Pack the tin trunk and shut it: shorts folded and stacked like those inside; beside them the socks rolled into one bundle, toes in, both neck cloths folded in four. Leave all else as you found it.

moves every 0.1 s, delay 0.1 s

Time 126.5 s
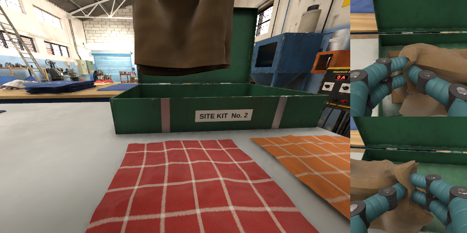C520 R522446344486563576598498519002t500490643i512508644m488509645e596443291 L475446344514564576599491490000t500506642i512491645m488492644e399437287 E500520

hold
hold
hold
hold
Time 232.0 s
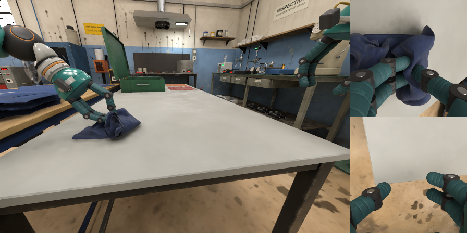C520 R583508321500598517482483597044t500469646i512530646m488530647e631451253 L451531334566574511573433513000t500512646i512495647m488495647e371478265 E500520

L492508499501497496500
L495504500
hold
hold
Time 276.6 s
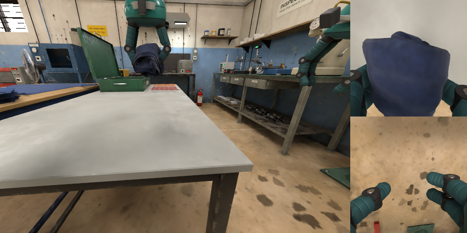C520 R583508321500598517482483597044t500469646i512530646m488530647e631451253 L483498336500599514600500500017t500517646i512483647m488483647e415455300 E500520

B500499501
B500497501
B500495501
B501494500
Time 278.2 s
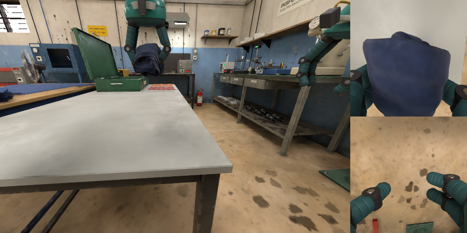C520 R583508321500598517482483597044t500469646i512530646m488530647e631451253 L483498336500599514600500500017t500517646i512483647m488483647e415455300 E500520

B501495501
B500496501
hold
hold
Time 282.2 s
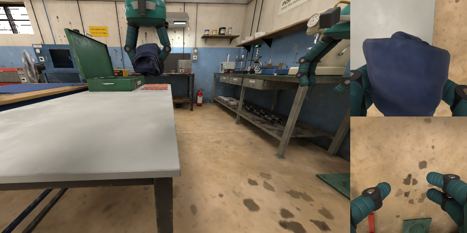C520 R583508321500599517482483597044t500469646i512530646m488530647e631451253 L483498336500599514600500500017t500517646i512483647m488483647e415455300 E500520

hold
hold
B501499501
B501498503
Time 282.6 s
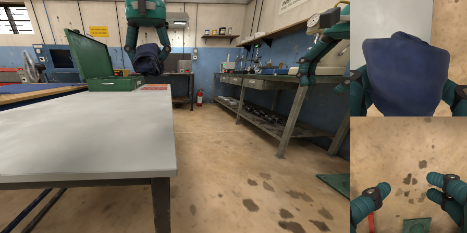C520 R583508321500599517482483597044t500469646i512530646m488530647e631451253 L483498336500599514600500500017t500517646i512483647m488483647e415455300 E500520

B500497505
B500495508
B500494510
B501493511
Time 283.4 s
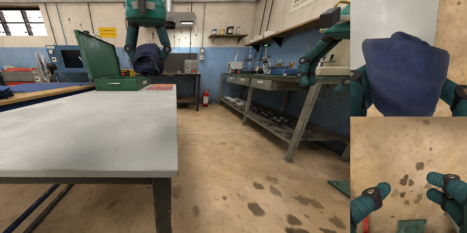C520 R583508321500599517482483597044t500469646i512530646m488530647e631451253 L483498336500599514600500500017t500517646i512483647m488483647e415455300 E500520

B501490517
B501490517
B501490517
B501490516
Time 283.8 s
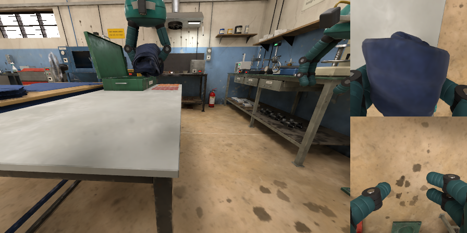C520 R583508321500599517482483597044t500469646i512530646m488530647e631451253 L483498336500599514600500500017t500517646i512483647m488483647e415455300 E500520

B501490515
B501491514
B500492514
B500493512
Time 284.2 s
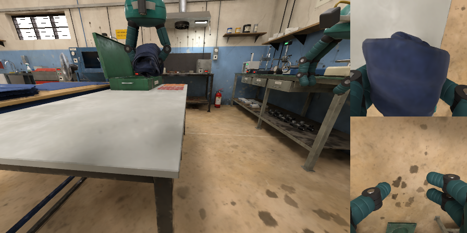C520 R583508321500599517482483597044t500469646i512530646m488530647e631451253 L483498336500599514600500500017t500517646i512483647m488483647e415455300 E500520

B500494510
B501495508
B501496506
B500497504
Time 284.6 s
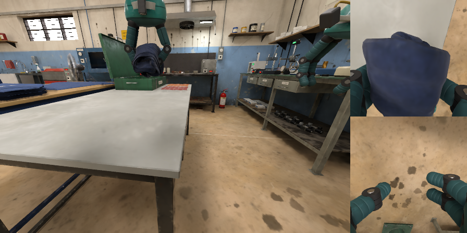C520 R583508321500598517482483597044t500469646i512530646m488530647e631451254 L483498336500599514600500500017t500517646i512483647m488483647e415455300 E500520

hold
B500499501
B500499503
B500497506
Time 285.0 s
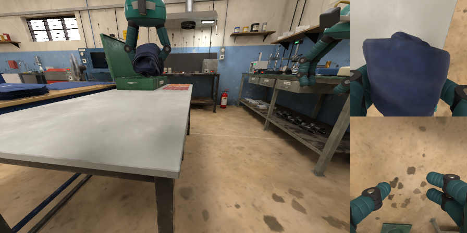C520 R583508321500598517482483597044t500469646i512530646m488530647e631451254 L483498336500599514600500500017t500517646i512483647m488483647e415455300 E500520

B501495508
B501493510
B500492512
B500492514
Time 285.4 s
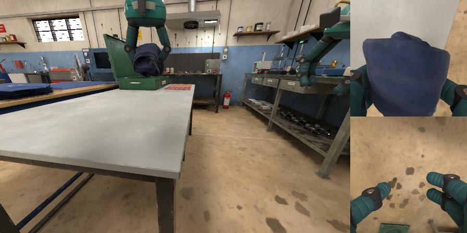C520 R583508321500598517482483597044t500469646i512530646m488530647e631451253 L483498336500599514600500500017t500517646i512483647m488483647e415455300 E500520

B501491515
B501490516
B501490517
B501490517
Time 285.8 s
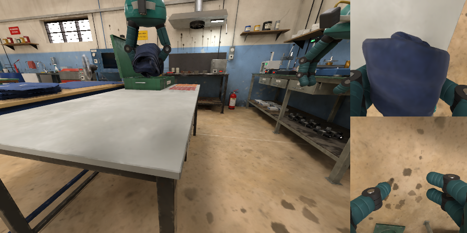C520 R583508321500599517482483597044t500469646i512530646m488530647e631451253 L483498336500599514600500500017t500517646i512483647m488483647e416455300 E500520

B501490517
B501490516
B500490515
B500491514
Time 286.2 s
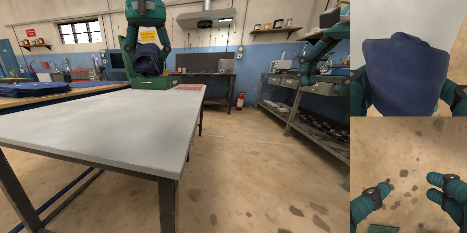C520 R583508321500599517482483597044t500469646i512530646m488530647e631451253 L483498336500599514600500500017t500517646i512483647m488483647e415455300 E500520

B501492513
B501493511
B500495509
B500496507
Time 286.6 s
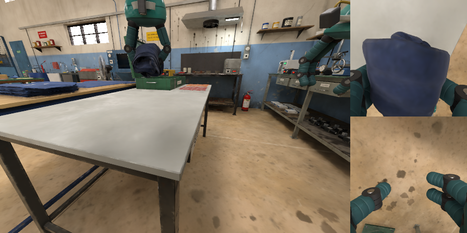C520 R583508321500599517482483597044t500469646i512530646m488530647e631451253 L483498336500599514600500500017t500517646i512483647m488483647e415455300 E500520

B500497505
hold
B500499502
B500498503
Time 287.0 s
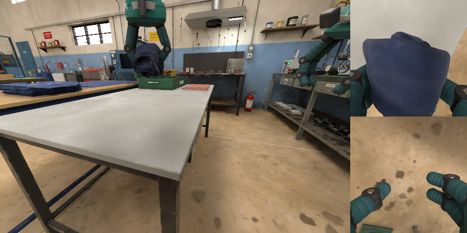C520 R583508321500598517482483597044t500469646i512530646m488530647e631451253 L483498336500599514600500500017t500517646i512483647m488483647e415455300 E500520

B500497505
B501496507
B501494509
B501493512
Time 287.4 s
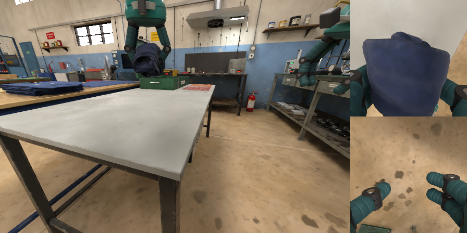C520 R583508321500598517482483597044t500469646i512530646m488530647e631451254 L483498336500599514600500500017t500517646i512483647m488483647e415455300 E500520

B500492514
B500491515
B501490515
B501490516
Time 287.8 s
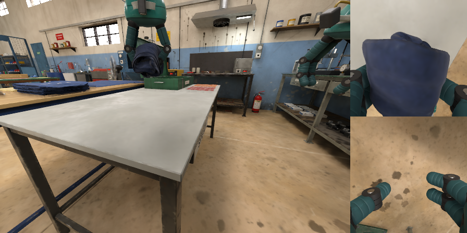C520 R583508321500598517482483597044t500469646i512530646m488530647e631451253 L483498336500599514600500500017t500517646i512483647m488483647e415455300 E500520

B501490517
B501490517
B501490516
B501490516
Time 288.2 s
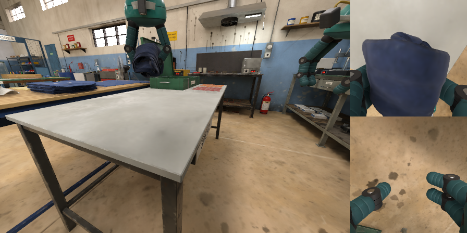C520 R583508321500599517482483597044t500469646i512530646m488530647e631451253 L483498336500599514600500500017t500517646i512483647m488483647e415455300 E500520

B500491515
B500492513
B501493511
B501494510
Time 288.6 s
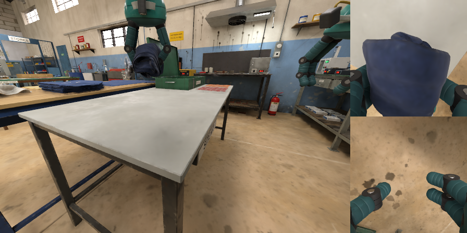C520 R583508321500599517482483597044t500469646i512530646m488530647e631451253 L483498336500599514600500500017t500517646i512483647m488483647e415455300 E500520

B500495508
B500497505
B500498503
hold
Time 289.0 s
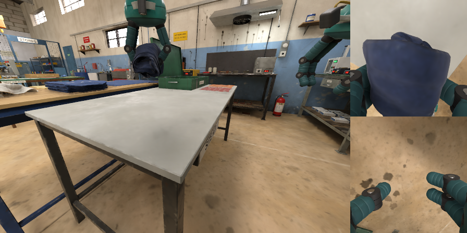C520 R583508321500599517482483597044t500469646i512530646m488530647e631451253 L483498336500599514600500500017t500517646i512483647m488483647e415455300 E500520

B500499502
B500497504
B500496507
B501494509
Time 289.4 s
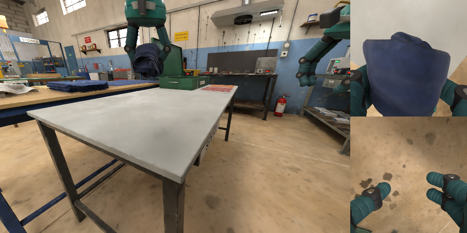C520 R583508321500598517482483597044t500469646i512530646m488530647e632451253 L483498336500599514600500500017t500517646i512483647m488483647e416455300 E500520

B501493511
B501492513
B500491515
B500490516
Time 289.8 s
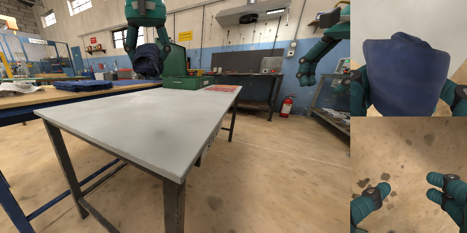C520 R583508321500599517482483597044t500469646i512530646m488530647e631451253 L483498336500599514600500500017t500517646i512483647m488483647e415455300 E500520

B501490516
B501490516
B501490517
B501490517
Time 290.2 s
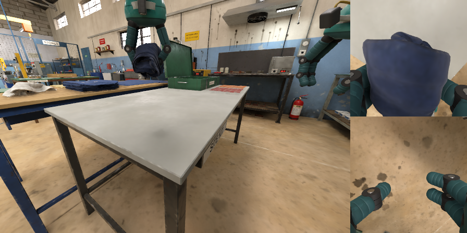C520 R583508321500599517482483597044t500469646i512530646m488530647e631451253 L483498336500599514600500500017t500517646i512483647m488483647e415455300 E500520

B501490516
B501491515
B500492514
B500493512
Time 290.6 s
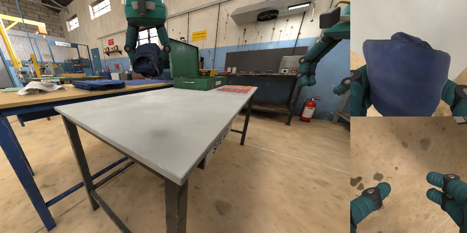C520 R583508321500599517482483597044t500469646i512530646m488530647e631451253 L483498336500599514600500500017t500517646i512483647m488483647e415455300 E500520

B500494510
B501495508
B501496506
hold
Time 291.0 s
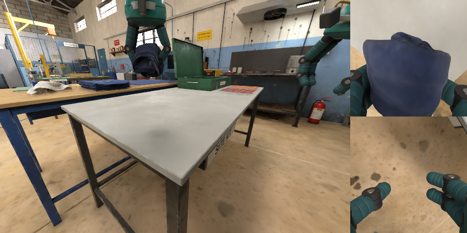C520 R583508321500598517482483597044t500469646i512530646m488530647e631451254 L483498336500599514600500500017t500517646i512483647m488483647e415455300 E500520

B500499501
B500499502
B500498504
B500496506
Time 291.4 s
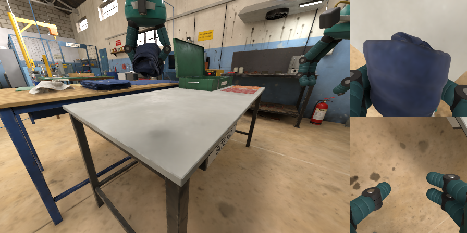C520 R583508321500598517482483597044t500469646i512530646m488530647e631451253 L483498336500599514600500500017t500517646i512483647m488483647e416455300 E500520

B500494509
B500493511
B501492513
B501492514
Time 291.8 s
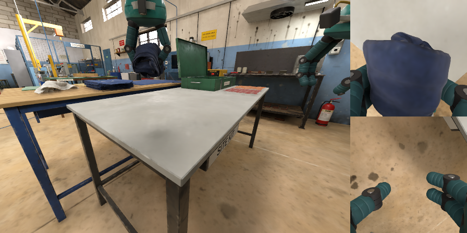C520 R583508321500598517482483597044t500469646i512530646m488530647e631451253 L483498336500599514600500500017t500517646i512483647m488483647e415455300 E500520

B501491515
B501490516
B501490517
B500490517
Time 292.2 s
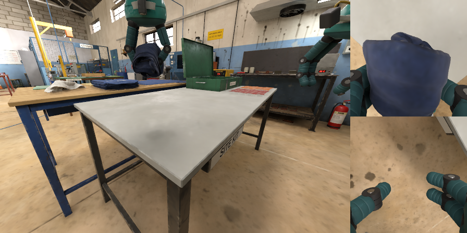C520 R583508321500598517482483597044t500469646i512530646m488530647e631451253 L483498336500599514600500500017t500517646i512483647m488483647e416455300 E500520

B500490517
B501490516
B501490515
B501491514
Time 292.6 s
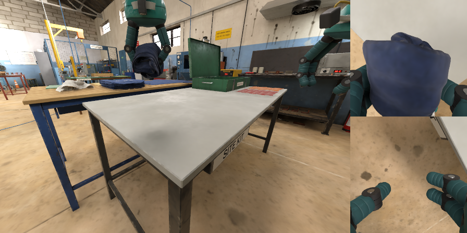C520 R583508321500598517482483597044t500469646i512530646m488530647e631451254 L483498336500599514600500500017t500517646i512483647m488483647e415455300 E500520

B501493512
B500494510
B500495509
B500496507
